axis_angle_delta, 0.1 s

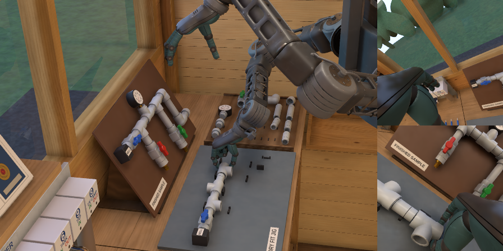R 454 -144 36, 0 0 -100, 95 -30 0, 17, tips 15 24 124, 15 68 125, 7 45 62, -10 43 56. L 566 143 553, 0 0 -100, -100 0 0, 96, tips 15 12 123, 21 -106 124, 4 -106 125, -13 -107 122. Base. Camera 686 1536 1107, -6 -88 -47, -99 10 -5

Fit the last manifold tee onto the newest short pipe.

right position: 0.2 0.5 0.0; rotation: 0.35 -0.65 0.68 0.1; gripper: 0.2; thumb: 0.2 1.6 -0.4; index: 0.2 -1.5 -0.5; middle: 0.0 0.0 0.0; ring: 0.0 0.0 0.0
left position: 0.0 0.0 0.0
base: 0.0 0.0 0.0
